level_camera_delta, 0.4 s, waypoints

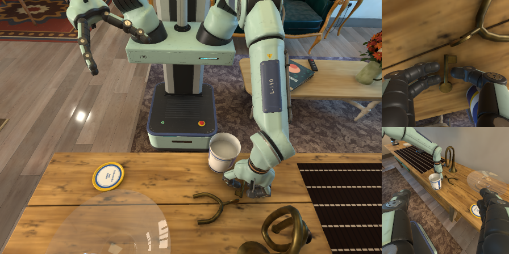R -200 297 510, 64 52 -57, -71 10 -70, 152, tips 0 -92 177, 15 90 178, -15 90 178. L 199 650 241, 0 100 0, -96 0 28, 20, tips 0 22 158, 15 -21 160, -15 -21 160. Camera 653, 2 79 62, 100 -2 0

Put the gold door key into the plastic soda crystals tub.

R500500500 L500502500500500500491t500495500i500503500m500505500
